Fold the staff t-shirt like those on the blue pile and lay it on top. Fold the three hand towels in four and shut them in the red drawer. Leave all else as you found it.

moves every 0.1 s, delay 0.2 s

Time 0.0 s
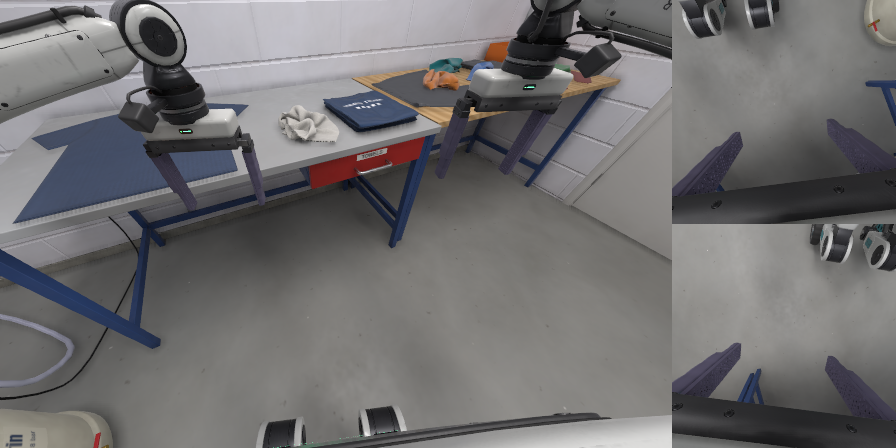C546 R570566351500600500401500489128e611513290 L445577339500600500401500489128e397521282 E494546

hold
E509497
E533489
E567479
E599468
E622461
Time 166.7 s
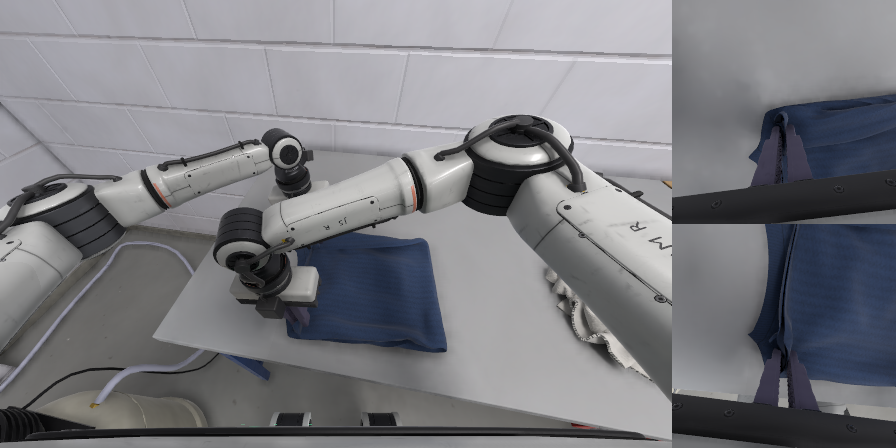C548 R484620293514599499599486491011e546535305 L489620345519598498598481491008e417553299 E500548

R502503500
R502502500
hold
hold
hold
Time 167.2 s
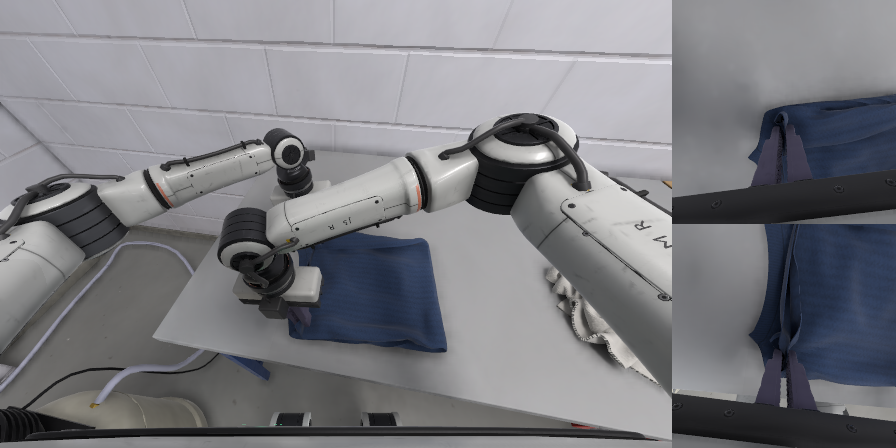C548 R484620293514599499599486491008e547534305 L490620345519598498598481491008e418553299 E500548

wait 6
R502498500 L501499499500500501500
R503492500 L501494499500500502500
R503486500500500501500 L502488499500500503500
R502482500500500502500 L503482500501500504500
R502481499 L503481500501500504500
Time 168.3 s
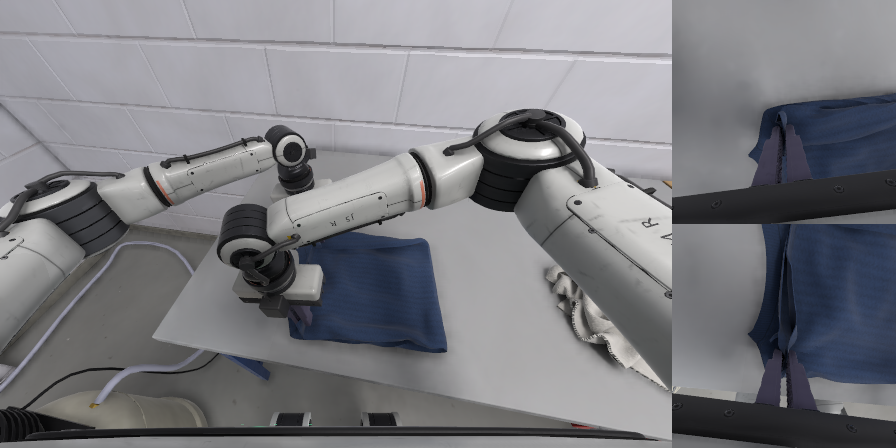C548 R485618292514599499599486491008e548533305 L490618345517598498598483491007e419552300 E500548

R502482499500500501500 L503482500500500504500
R502485500500500501500 L502486499500500503500
R502490500 L501489499500500502500
R501495500 L500495500500500501500
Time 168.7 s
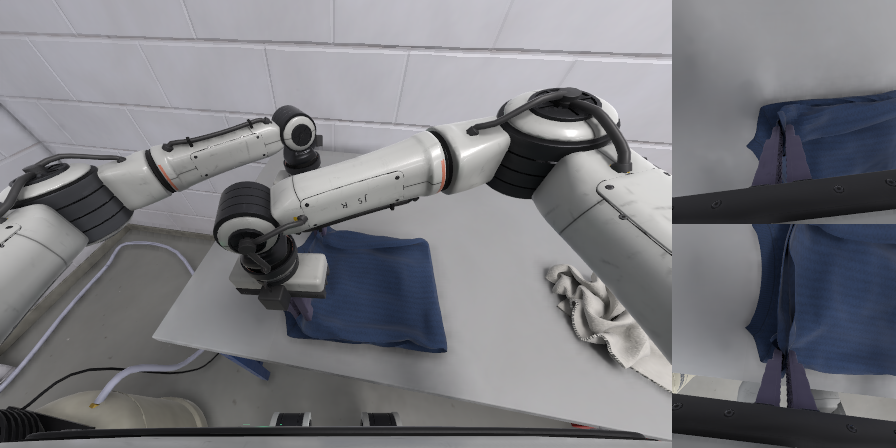C548 R486610292511599499599489490008e551529305 L491610344512599499599488491006e422547301 E500548

hold
hold
L500500500
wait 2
R499503500500500501500 L499503500500500501500
R497506500500500502500 L498506500500500502500
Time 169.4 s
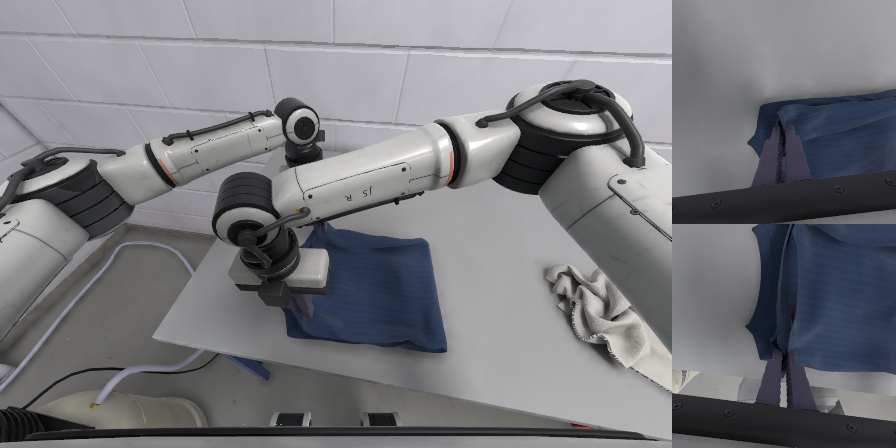C548 R487608292511599499599489491008e552527305 L491608344510599499599490491006e423545302 E500548

R496509501500500503500 L496509501500500502500
R496511501500500503500 L495511501501500503500
R496512501500500503500 L495513501501500503500
R495512500501500503500 L496512500500500503500
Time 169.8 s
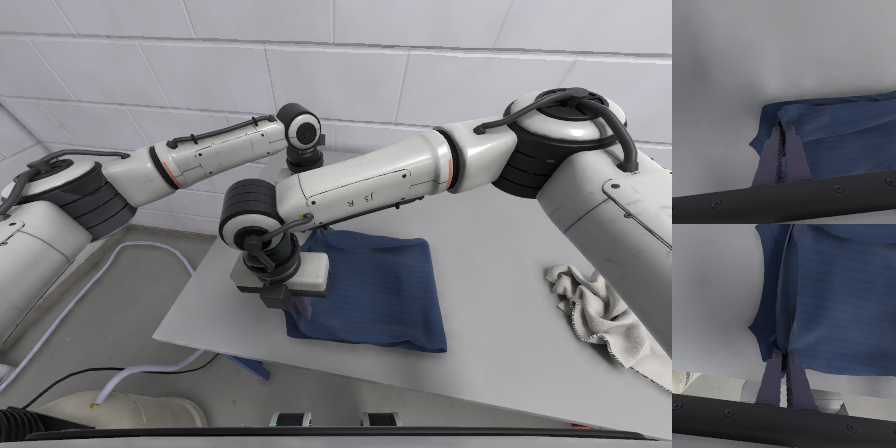C548 R485610293508600499599492490008e553529305 L490611345508600499599492491006e423546302 E500548

R496509501501500502500 L496509501
R497506500500500502500 L497506501500500502500
R499504500
L500501500
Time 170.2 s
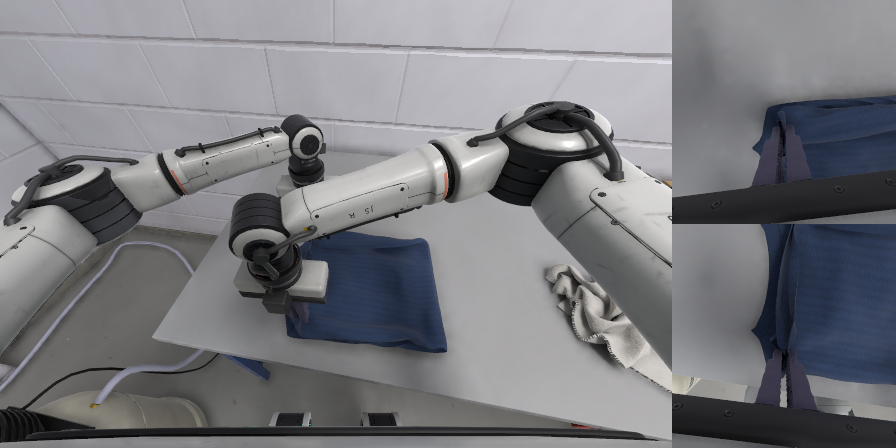C548 R483615293505600499599495490008e553532305 L488615345504600499600496491006e424548302 E500548

hold
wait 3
R496499501500500501507 L496500501501500501508
R492499502500500502518 L492500501501500502519
R491499501500500503500 L491499501500500503500
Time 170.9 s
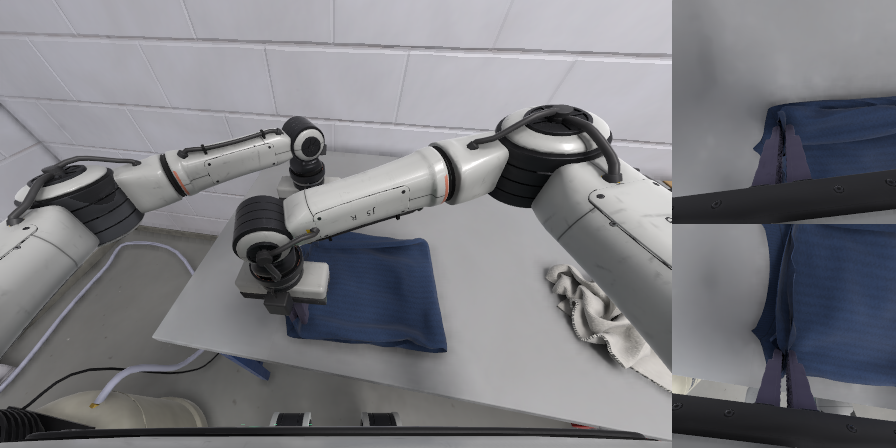C548 R483616293504600499599496490008e553533306 L488616345503600499600497491006e424548302 E500548

R492499501501500502519 L492499501500501502518
R493498501 L493498501
R492497501500500500507 L492497501500500500507
R492497501 L493496501
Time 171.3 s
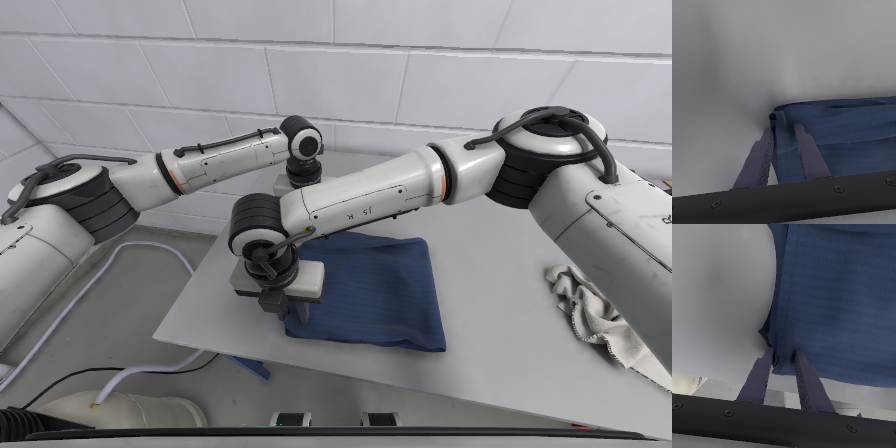C548 R479615293501600500600499490033e551533305 L484615345500600500600500490033e423547302 E500548

R493497501 L494496500
L496498500
R499499500
hold
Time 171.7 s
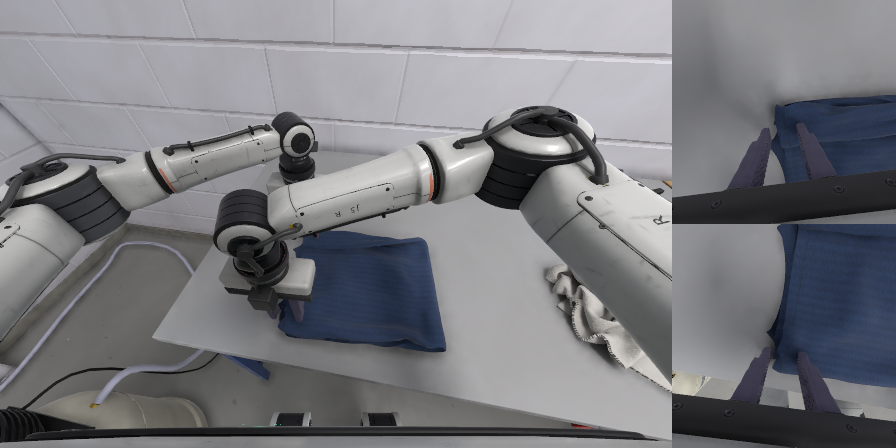C548 R476614294501600500600499490040e549533305 L481614346500600500600500490040e421547301 E500548

hold
hold
R500496500500500498507 L500496500499500497507
R500492500500500495513 L501492500499500494514e489496497
R500491500499500494500 L500491500500500493500
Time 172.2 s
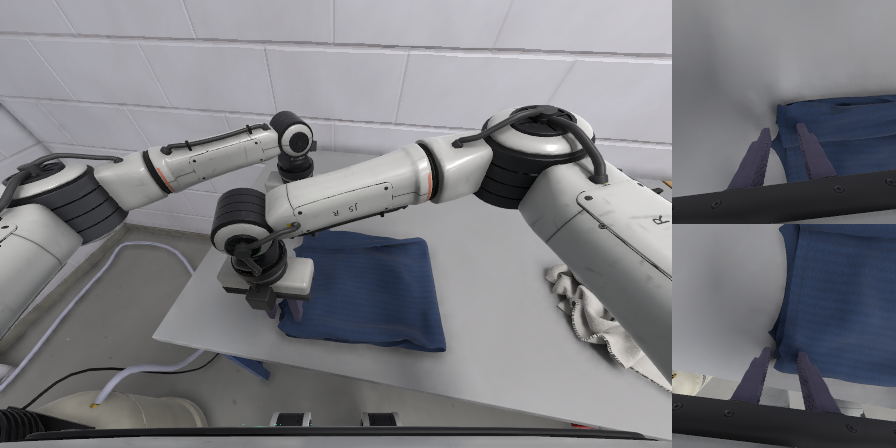C548 R476613294501600500600499490040e548532305 L481614346500600500600500490040e420547301 E500548

R500491499499500494520 L500491499499500493520
R501491500500500494500 L501491500499500492500
R500492500500500495500 L501492500499500493500
R500495500499500497500 L500495500500500496500
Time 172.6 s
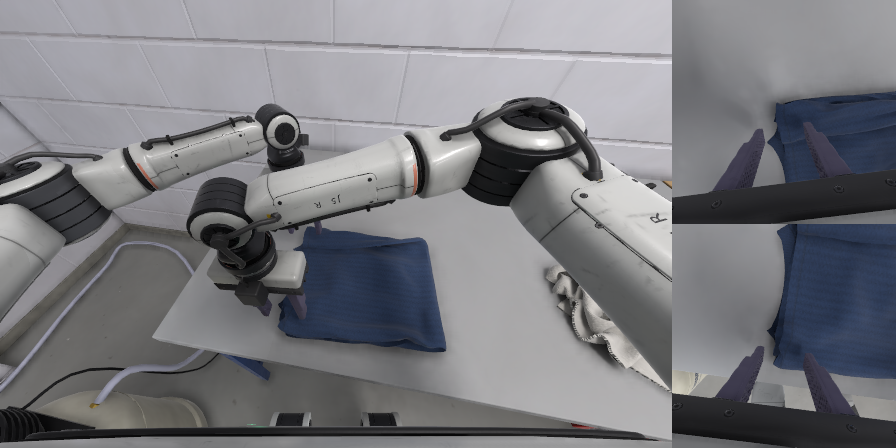C548 R476610293508600499599491490060e544530304 L481610346509600499599491491060e416546300 E500548

hold
L500500500
hold
hold
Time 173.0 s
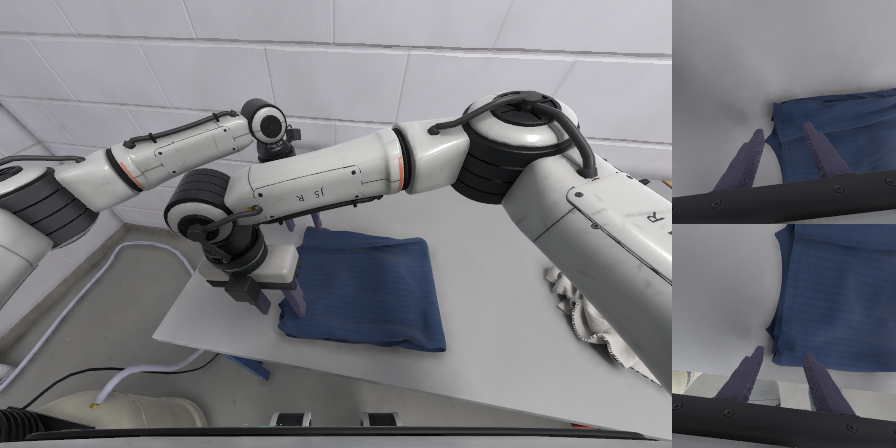C548 R477608294513599498599486490060e541529303 L481608346516599499598484490060e413546298 E500548

R501503499 L500503500
R501506499 L501506500
R502510500 L502510500
R502513500 L503512500
R503515500 L503515499
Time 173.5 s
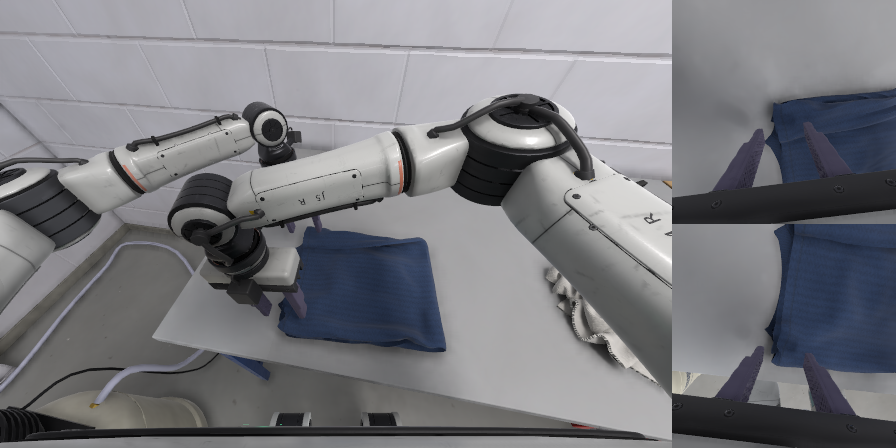C548 R477609293513599498599486490060e541529303 L482610346516599499598484491060e413547298 E500548

R503515499 L503516499
R503515499 L503515499
R503513499 L503512500
R502509500 L502510500
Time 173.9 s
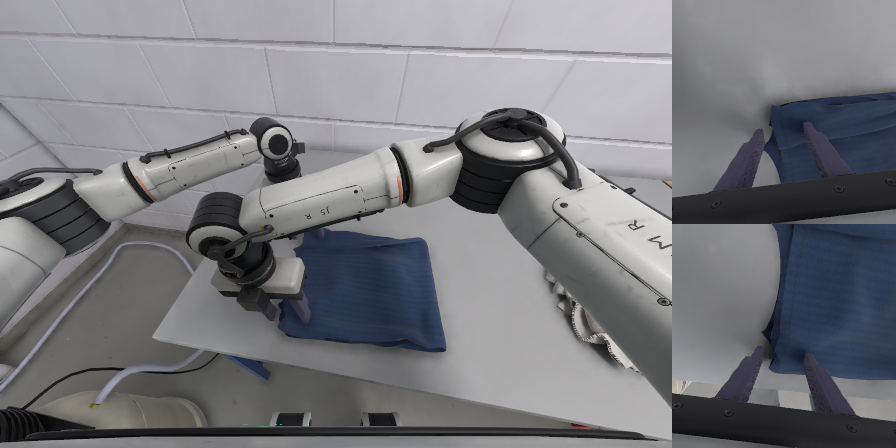C548 R478617293513599498599486490060e542533303 L483617345516599499598484491060e414551298 E500548

R502507500 L501507500
hold
L500501500
hold
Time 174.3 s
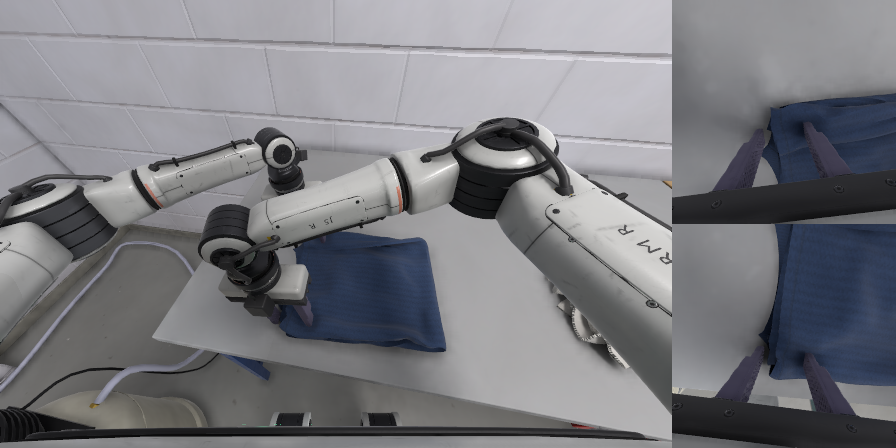C548 R479620293514599498599486490060e542535304 L484620345516599499598484491060e415552298 E500548

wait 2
L501501500
R500501500 L501502500
R500502500 L501503500
R500502500 L500503500
L500503500
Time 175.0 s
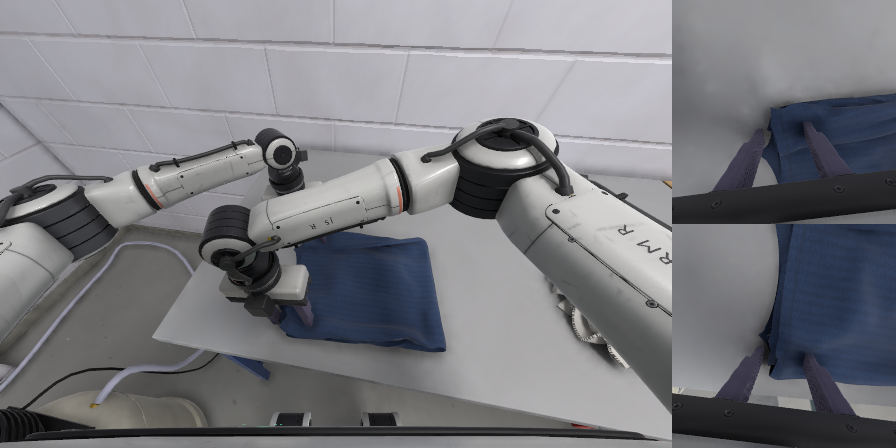C548 R479620293513599498599486490060e542535304 L484620345516599499598484491060e415552298 E500548

R500502500
L500504500
hold
R500502500
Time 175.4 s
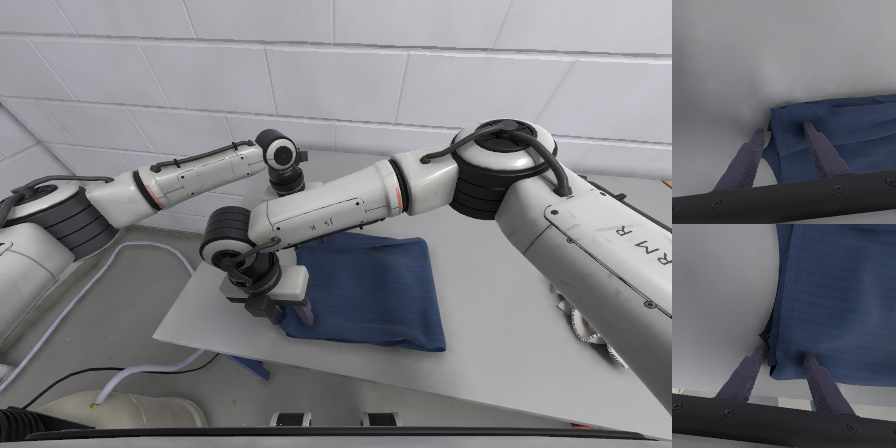C548 R479620293513599498599486490060e542535304 L484620345516599499598484491059e415553298 E500548

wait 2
L500505500
R501502500500500500493 L501504500499500499494
R503502500500500499500 L503504499499500498500
R505502500500500498487 L504504499500500497487
R506502500499500497500 L506504499500500496500
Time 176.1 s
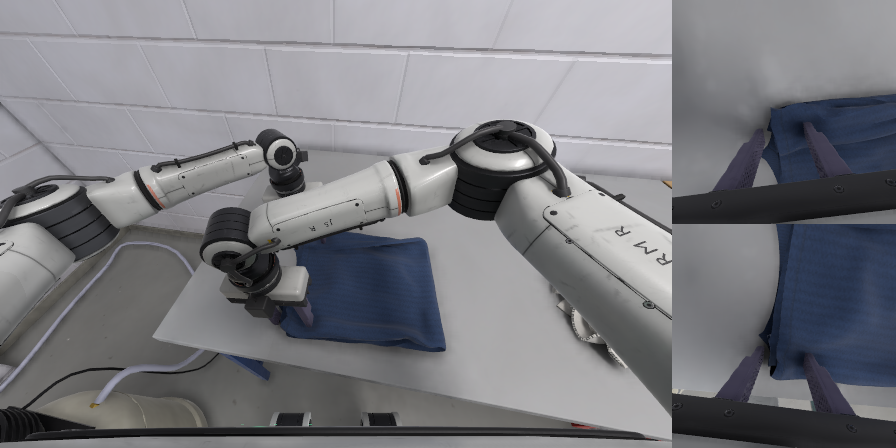C548 R479621293513599499599486490060e542535304 L484620345516599498598484491060e415553299 E500548

R506502500499500497479 L505504499499500496490
R507502500500500496500 L506504499499500496490
R508502500500500495474 L504503499500500496492
R504502500499500496500 L505504499500501495500
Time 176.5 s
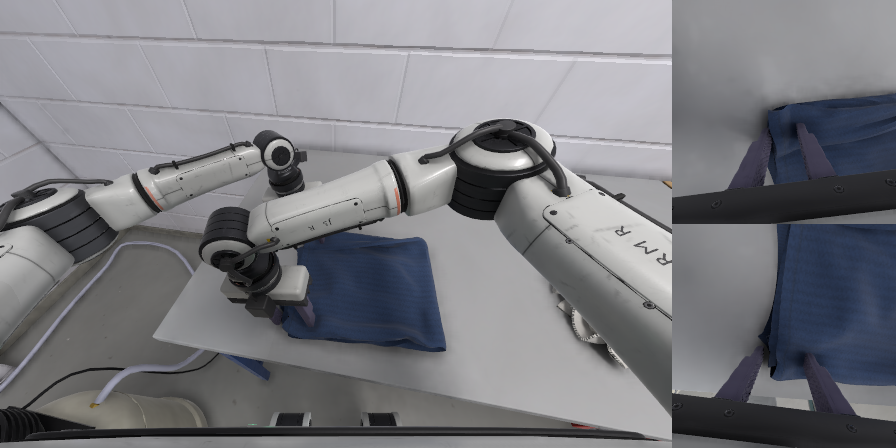C548 R480620293515599498598485490060e542535304 L486620345521598498597479491038e415554298 E500548

R504502500499500495490 L503504500499500494493
R505502500499500495490 L504504499499500493500
R504503500500500495491 L503504499499500495492
R505503500500500495500 L504504499499500497500
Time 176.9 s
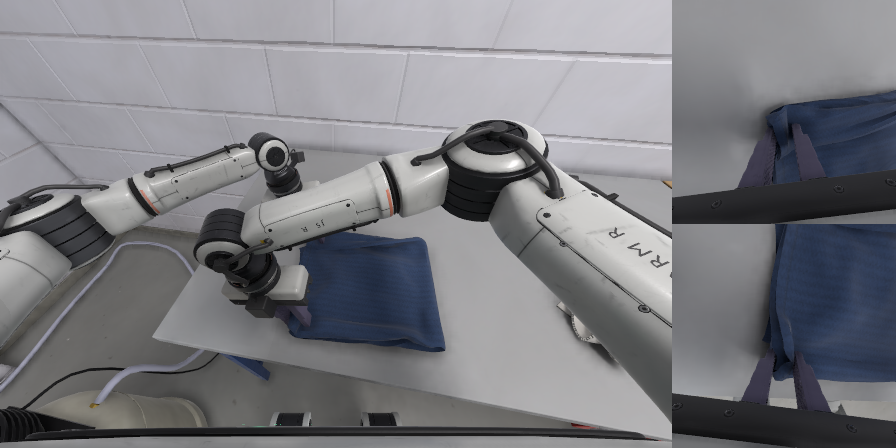C548 R483620293523597498597477491025e539535303 L488620345528596498596472491025e413555297 E500548

R505502500499500496490 L504503500499500498490
R505502499499500498491 L504503500500500499490
R504503499500500500493 L503505499
R504502500500500500493
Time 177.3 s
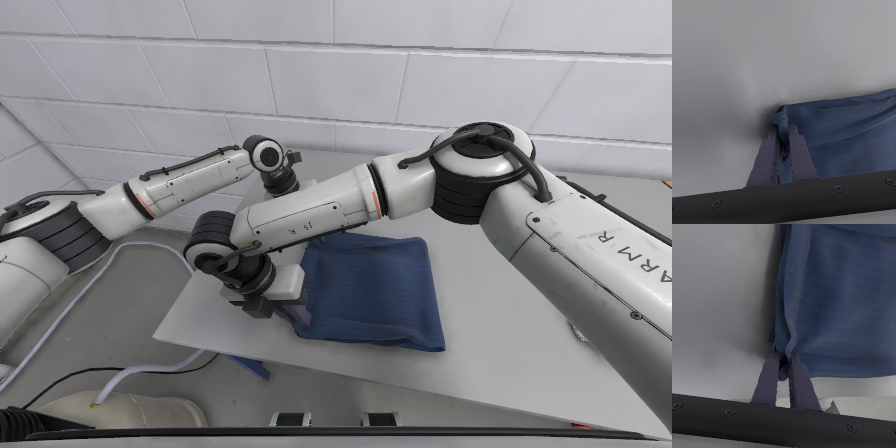C548 R484620293529596497595471491013e536535302 L489620345534594497594466491014e412557296 E500548

R503502500499500500493 L501504499500500501493
L501505499
R501504500500500500494 L500506499499500501494
R501504500500500500494 L500506499499500501494
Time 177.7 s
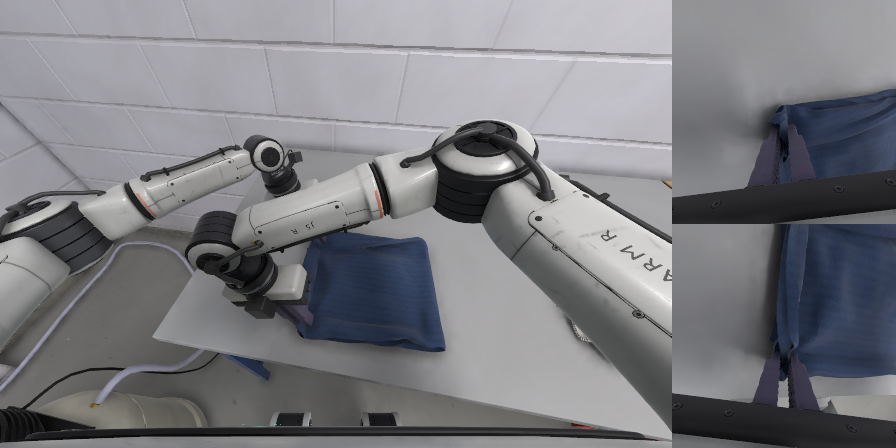C548 R485620293530595497595470491011e537535302 L490619345534594497593465491012e412557296 E500548

R501503500500500501494 L500506499500501501494
hold
L500507499499500501500
R500504500499500500500
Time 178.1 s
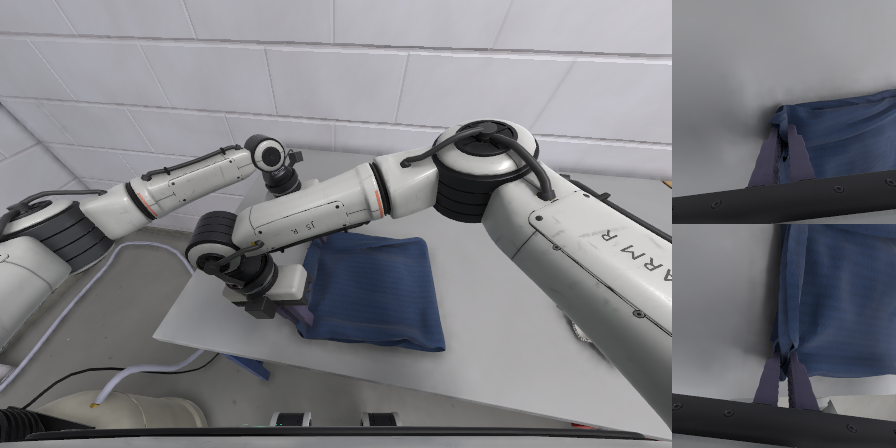C548 R486620293529596498595471491011e538535302 L490619345534594497593466491012e412557296 E500548

L499506499
hold
hold
R501499500500500502500 L500502499500500503500
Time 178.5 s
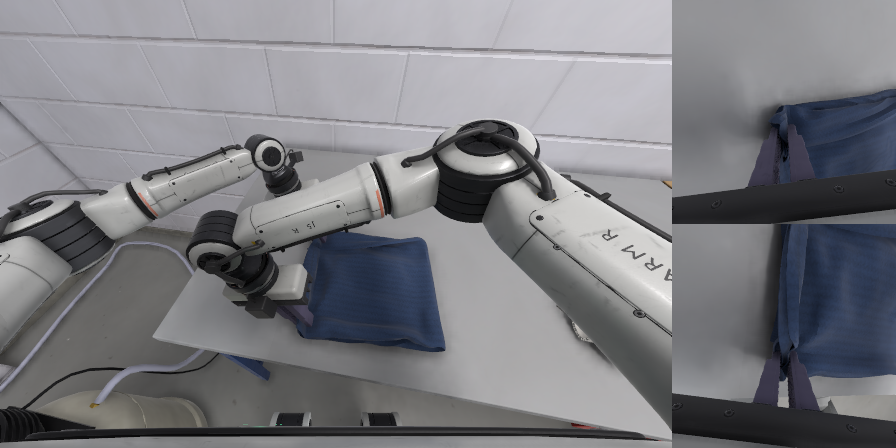C548 R485620293530595497595470491011e537535302 L490619345534594497594466491012e412557296 E500548

R502494500500500504500 L501497499500500505500
R503488500500500506500 L503492499500500508500
R504483500500500507500 L503486499501500509500
R504481499500500507500 L503483499501500510500
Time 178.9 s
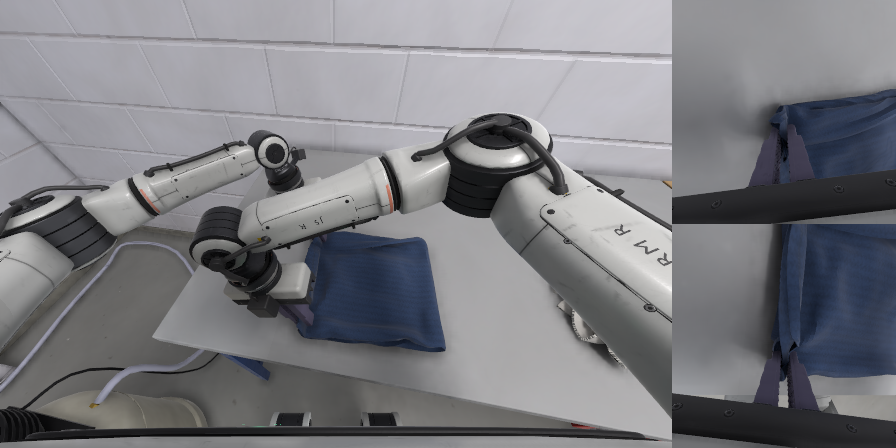C548 R486617292524597498596475491010e542532303 L491617345528596497596472491010e415554298 E500548

R503482499500500506500 L503483499501500509500
R502486500500500505500 L503486500501500507500
R501490500500500503500 L501489500500500505500
L500494500
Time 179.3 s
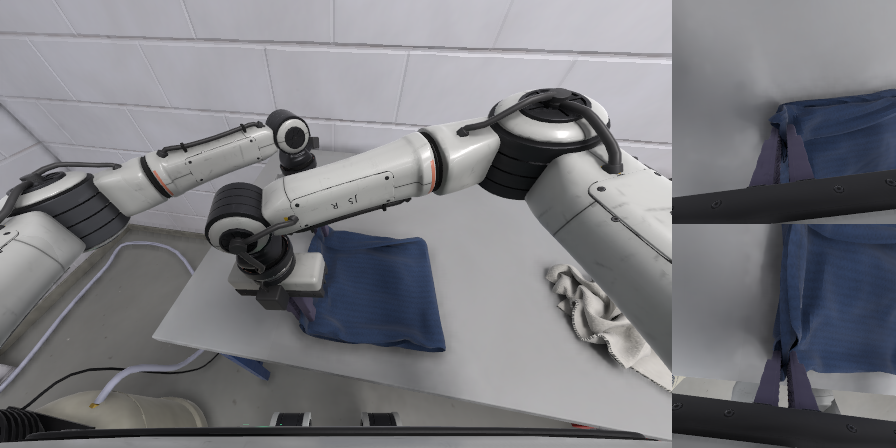C548 R487610292516599498598484491010e549529305 L492611344517599498598483491010e420549300 E500548

R500499500
hold
hold
hold
R501495500500500501500 L502495500
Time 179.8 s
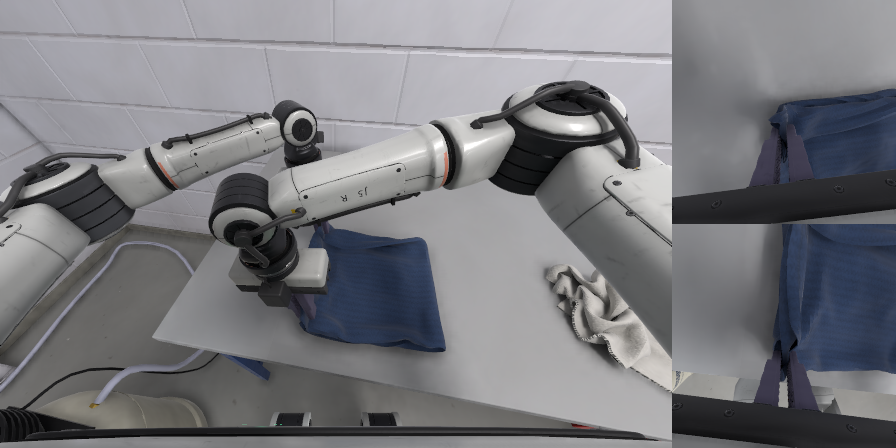C548 R488608292514599498599486491010e551528305 L492608344513599498599486491010e422547302 E500548

R503489500 L503490500501501501500
R505483499500500501500 L505484499
R505479499500500501500 L506479499500500501500
R506475500500500501500 L507474500
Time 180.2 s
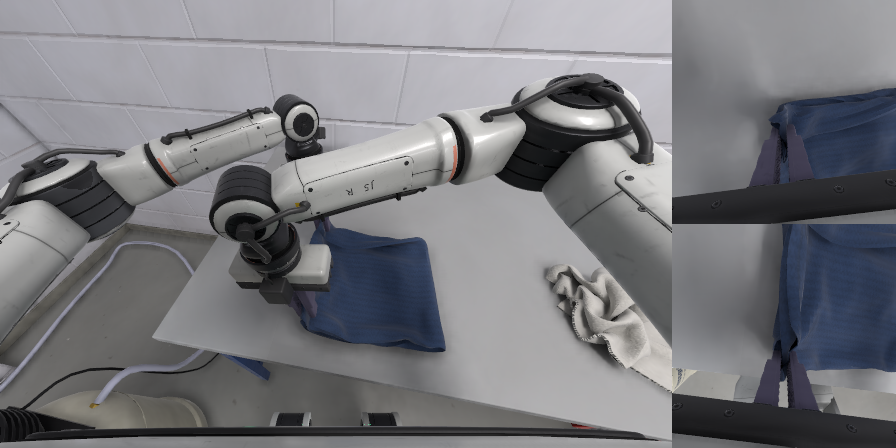C548 R489603292513599498599487491010e553525305 L494604344513599499599487490010e423545302 E500548

R506472500500500501500 L506472500500500502500
R506471500500500501500 L506470500500500502500e510479503
R506470499500500501500 L506470499500500502500
R505470500500500501500 L504470500
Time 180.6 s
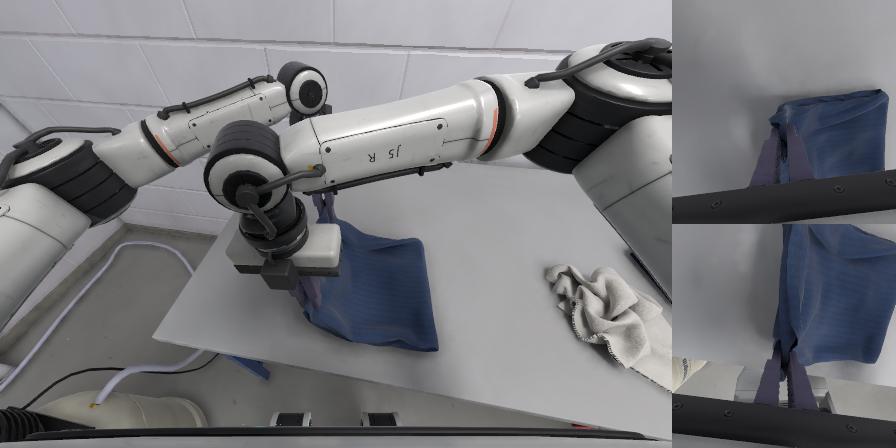C548 R491593292511599499599489491010e557521304 L496594344511599499599489490010e427540303 E500548

R504470500 L504470500
R504470500 L503470501500499499500
R504470500499499499500 L503470501
R504470500499498498500 L503470500500499499500
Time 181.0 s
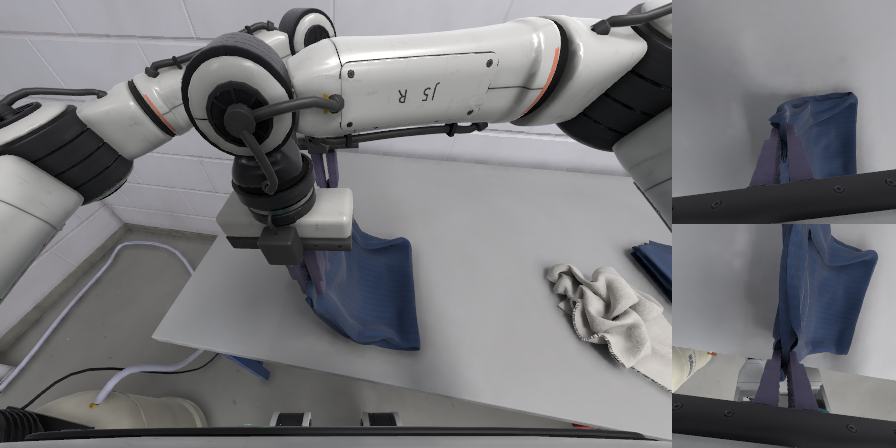C548 R493579292510600499599490491010e561514303 L498580344510600499599490491010e431532304 E500548

R504470500500499498500e499477492 L503470501500499499500
R503470501500499498500e500471489 L502469501500499498500
R503470501500499499500e501475489 L502469500
R505469501500497499500e503476487 L501470501500497499500e505476495
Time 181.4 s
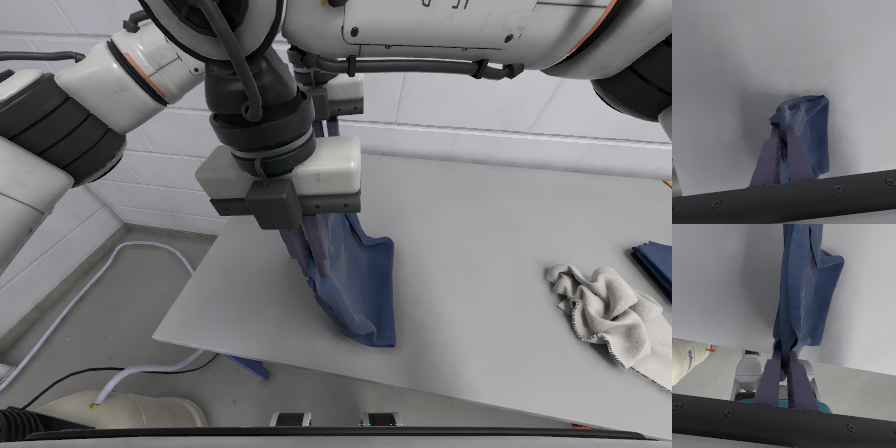C548 R495566292512599499599488493010e561507300 L499567344512599499599488492010e433526304 E500548

R506468502500495499500e504475486 L499468502500495500500e505473493
R507466502500494500500e505474484 L496465502500493500500e505476494
R508466503500493500500e506473481 L494466503500493500500e505476493
R509469504500492500500e506476481 L493470505501492500500e504476492
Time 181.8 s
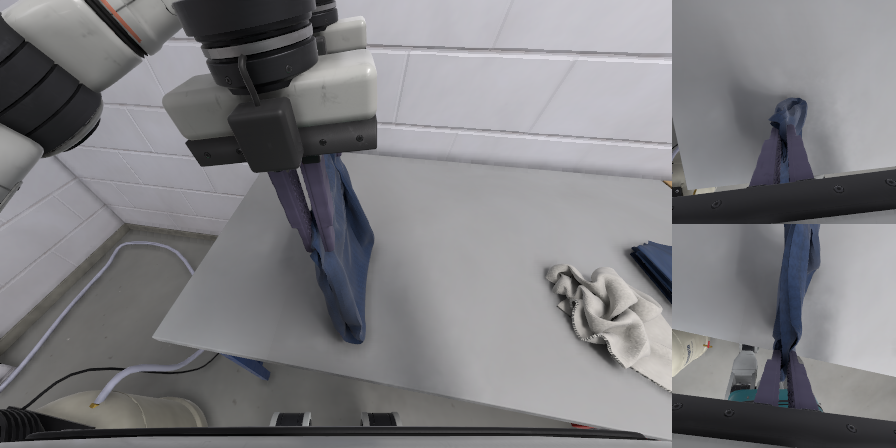C548 R497552293514599499599486498010e562495295 L499553345513599499599487498010e436516302 E500548

R508475505500491500500e505481484 L492475505501492500500e503481493
R508483506500491499500e505485487 L492483504501491499500
R509490506501490498500e504487488 L493490504501490498500
R510494506501489497500e504489489 L493493504501490498500
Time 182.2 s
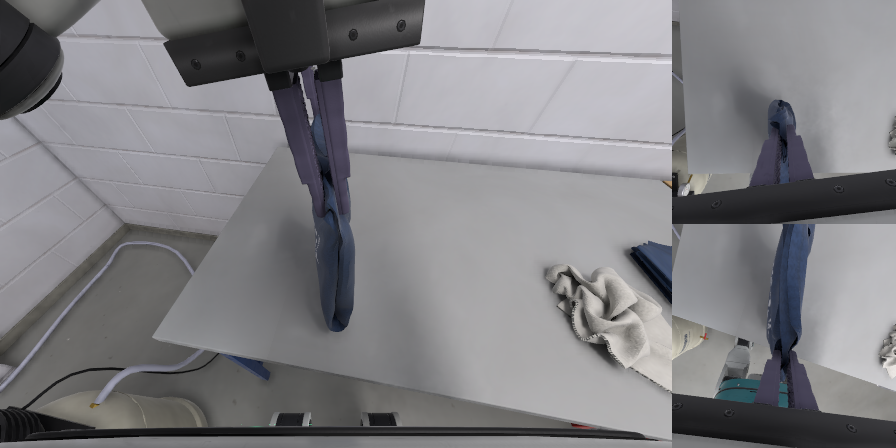C548 R501539295514599501598486512010e566484286 L495540347513599502598486511010e437505298 E500548

R510495506501489497500e504494493 L492494503501489497500
R510495507501490498500e505494494 L492495502501489497500
R510496507501490498500e506493492 L491496502501489497500
R510496506502489497500e506495494 L491496502501489498500
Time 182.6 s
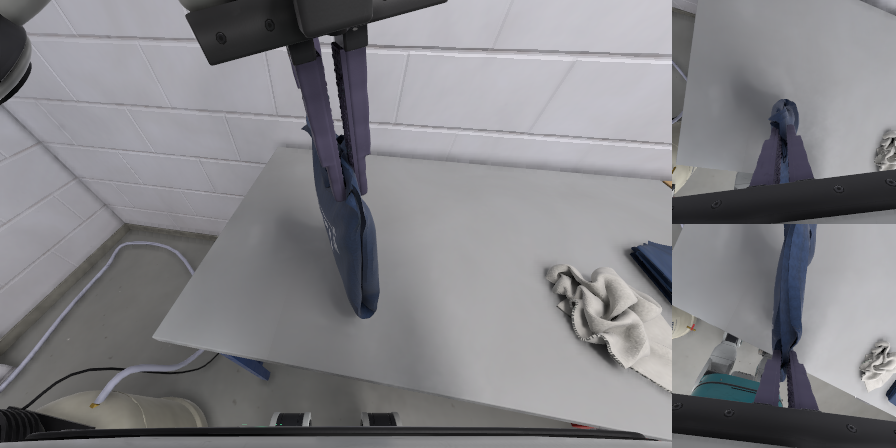C548 R506537298517598505595482527010e568480282 L492538348517598506595482527009e432505298 E500548

R510497507502489497500e506499497 L490497501501489498500
R511497508501489497500e506497495 L490497500501490498500
R511497508501489497500e506494492 L490497500501490497500
R510497508501489498500e506496495 L491497499501489497500
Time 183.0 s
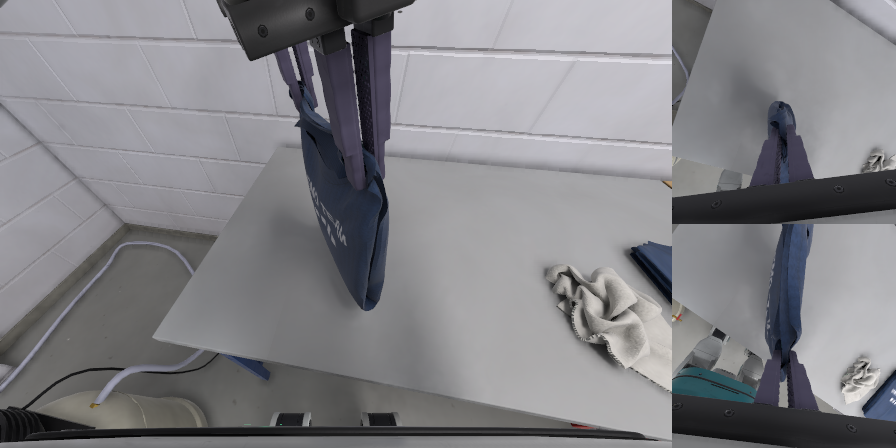C548 R510536301519598510589479540010e570479280 L488536348518598510589479540009e427505297 E500548

R509497508501489498500 L491497499501489498500
R509498509501489497500 L491498499501489498500
R509498509501489497500e505498496 L492498498501489497500
R508498509501489497500e505494492 L492498497501490497500
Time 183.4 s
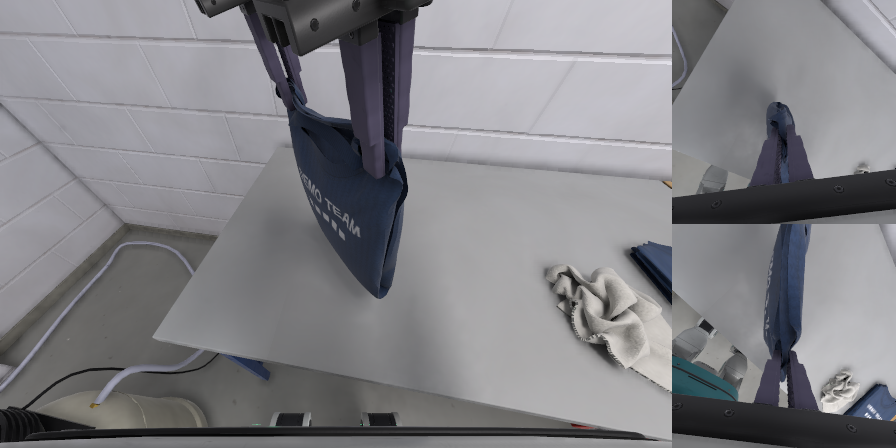C548 R514534305520597516579474555009e573478278 L484535348520597516580475555009e419505295 E500548

R508497509502489497500e506497494 L494497497501490498500
R507497510502490498500e506501499 L495497497501489498500
R506498511501489498500e507503501 L496498497501489498500
R505498511501489498500 L496497496502489499500
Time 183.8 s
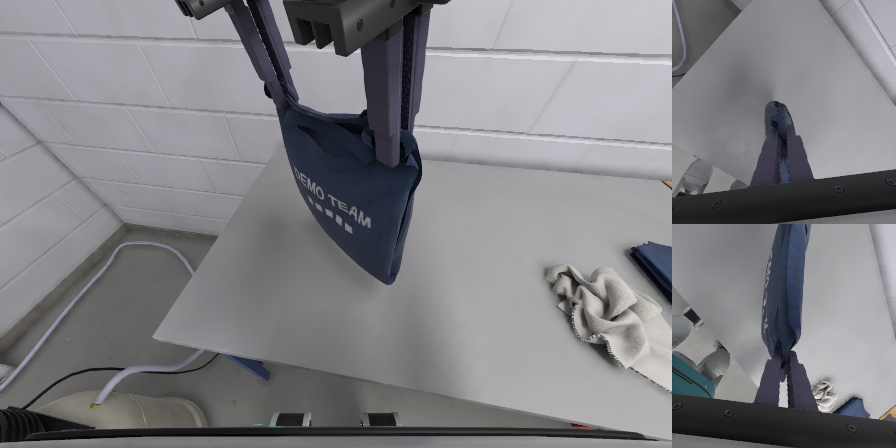C548 R518533309521596521570470565009e575476277 L481534347521596520570471565009e415505293 E500548

R505498510502489499500 L496497495502489499500
R505497510502489499500 L497497495501489499500
R505498511502489499500 L497498495501489499500
R505498512502489499500 L496498495501489500500
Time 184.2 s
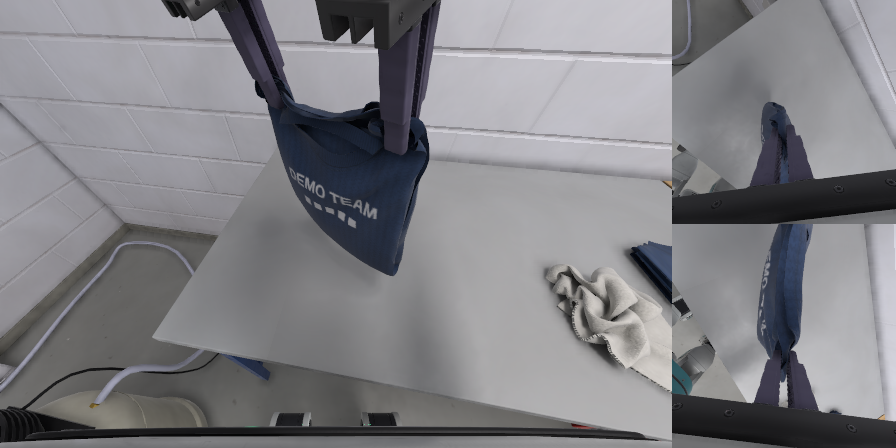C548 R520532314519595526557468575009e579478277 L480533345519595526558468575009e411504291 E500548

R505497511502489500500 L496498495502490500500
R505497510502489500500 L496498495502490499500
R505498511502489499500 L496498494501489499500
R504498511501489499500 L497498494501489499500e497492494
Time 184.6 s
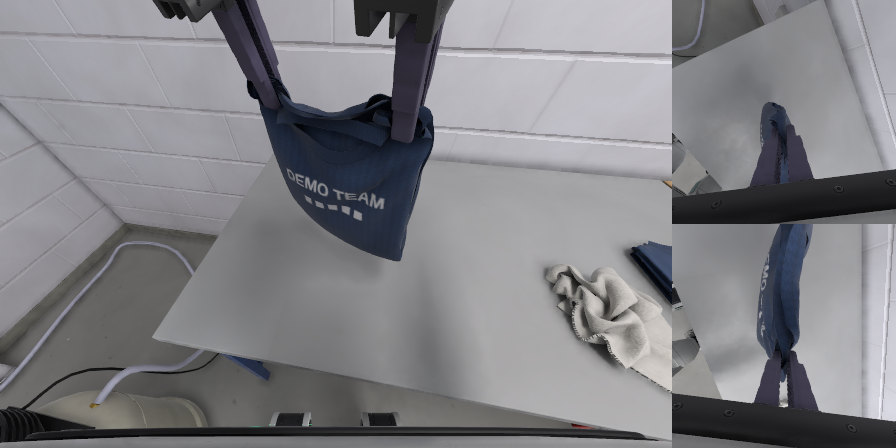C548 R522531319514594532542465584009e584480278 L478532342514594532543465583009e409503289 E500548

R504498511501489499500 L497498494502489500500e497492494
R505498511502489499500 L497497493502489499500
R505498511502489499500 L497498492501489499500
R504498512502489499500 L498498492501489500500
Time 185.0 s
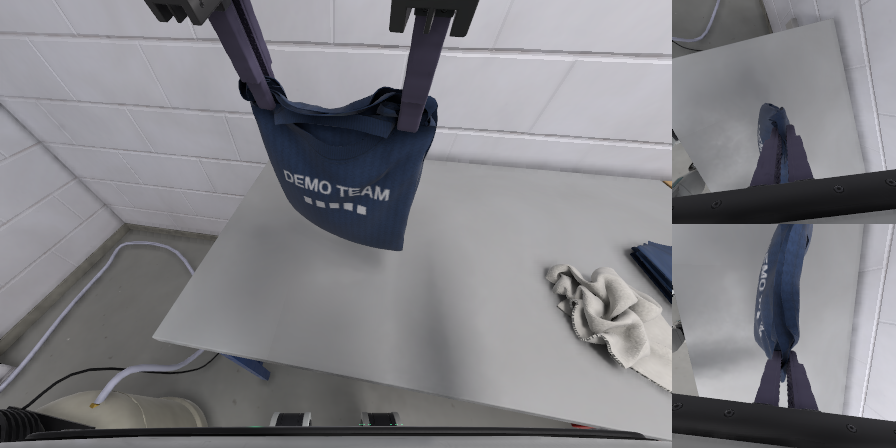C548 R524531324511593536529463588009e587482279 L477531340510593536530462588009e408501287 E500548

R504499512502489500500 L498498492501489500500
R505499511502489500500 L498498492502489499500
R505498511502489499500 L499498492502490499500
R503498510502490499500 L499499492501491500500
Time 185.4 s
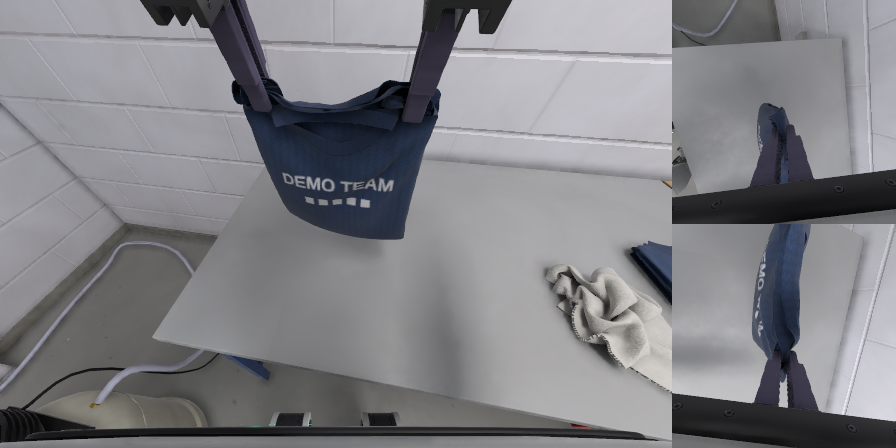C548 R526530329505592539514460591009e591485279 L476530336505592539514460591009e408499286 E500548

R503499508501492499500 L500499493501492500500
R503500506501494499500 L500499494501494500500
R502499505501496500500 L499499496500496500500
L500500498500497499500
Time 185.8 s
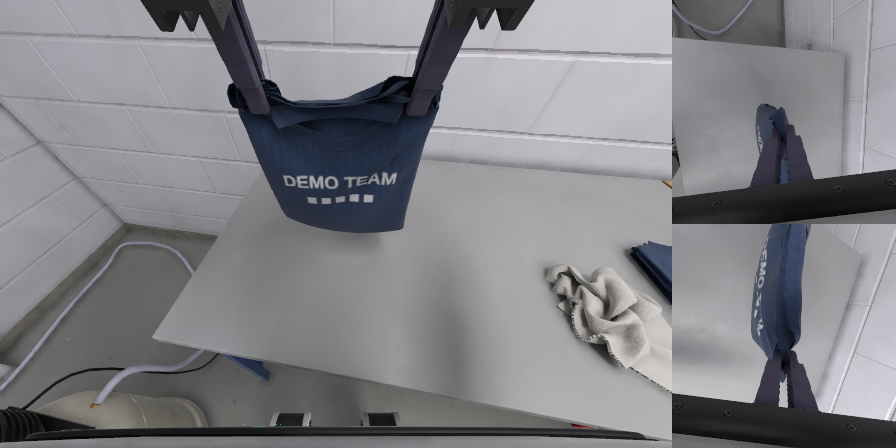C548 R527530333500591542501458591009e595488280 L475530333500591542502458591009e408497285 E500548

R500500501500499500500 L500500499
L500500500500500500500
hold
L500500500
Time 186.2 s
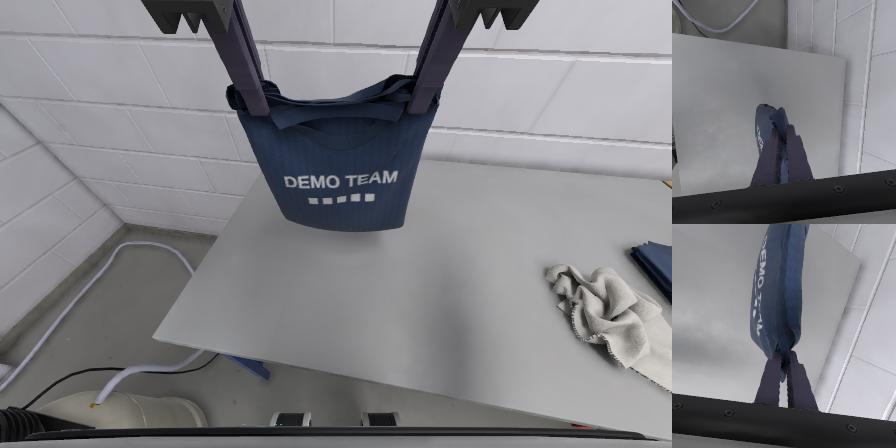C548 R528530334499591542499458591009e596489280 L475530333499591542499458591009e409496285 E500548

hold
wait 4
R500498499 L500498500
R500493499e499491498 L500493500e500491498
R500485500e499482498 L500485500e499483498
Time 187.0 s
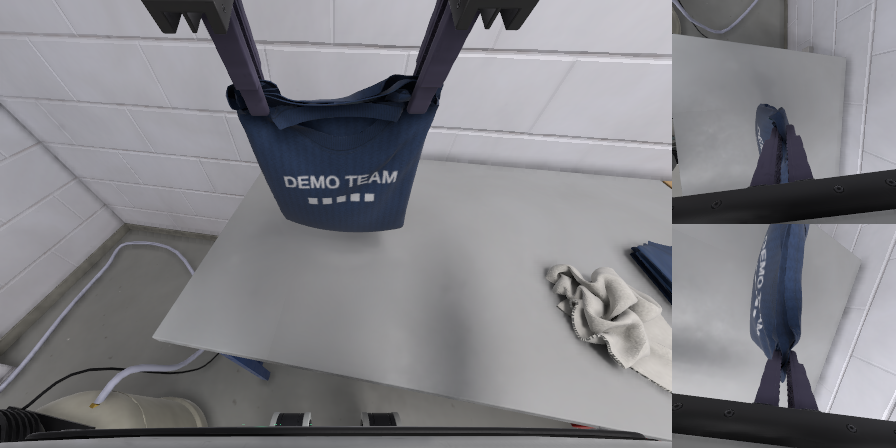C548 R528529334499591542499458591009e596489280 L475530333499591542499458591009e409496285 E500548

R500479500e500479499 L499479499e499479499
R500480500e500480500 L499480500e500480500
R500485500e500483501 L500485500e500483501
R501492500 L500493500
